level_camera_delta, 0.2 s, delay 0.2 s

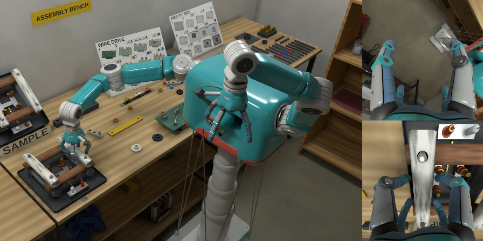R -372 1132 1197, 0 100 1, -100 0 -3, 66, tips 0 -40 123, 40 0 123, 0 40 123, -40 0 123. L 171 664 832, 0 100 0, -73 0 68, 126, tips 0 73 123, 73 0 123, 0 -73 123, -73 0 123. Base. Camera 1240, 4 62 79, 100 -6 0

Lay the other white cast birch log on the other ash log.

R501444498500500500501t500500500i500500500m500500500r500500500 L500500500 B500500500
